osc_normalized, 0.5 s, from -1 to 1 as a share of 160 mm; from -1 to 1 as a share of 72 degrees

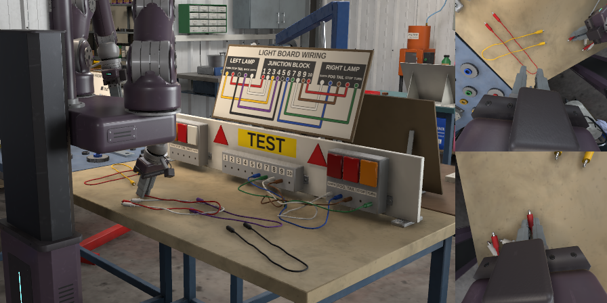R 273 164 17, -5 40 -91, 99 13 0, 11. L 328 373 260, 10 -11 -99, -71 -71 1, 21. Base. Camera -748 -1298 530, 67 71 -21, 73 -69 0

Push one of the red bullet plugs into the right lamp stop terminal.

[0.162, -0.360, 0.401, -0.001, 0.002, 0.001, 1.00, 0.002, 0.001, -0.001, 0.000, 0.000, 0.000, 0.55, 0.000, 0.000, 0.000]
